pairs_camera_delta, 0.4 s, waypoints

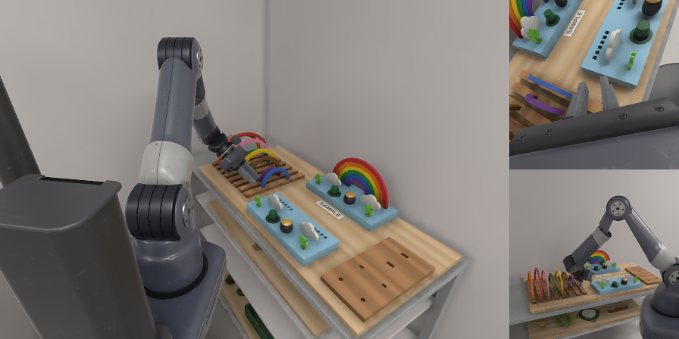R -3 32 1042, 70 71 8, -37 46 -80, 22. Base. Camera 640, -1 -87 -49

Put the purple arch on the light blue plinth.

position x=+3 y=-15 z=+34 rotation rx=-0.3 ry=-22.3 rz=-13.1
